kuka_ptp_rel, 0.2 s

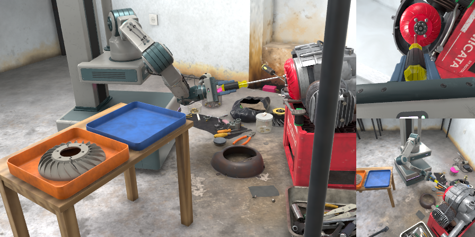R joints 52 98 33 121 -58 -91 13, 550 -2 370, 97 13 19, 23 -45 -87, 31. Torso joints 107. Base. Camera 746 -1589 952, -25 87 -42, 97 25 -6

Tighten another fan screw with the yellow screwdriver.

PTP_REL {A1 -4.43, A2 -2.43, A3 -2.91, A4 -0.49, A5 2.83, A6 -4.59, A7 -22.42}
GRIP(21.1)
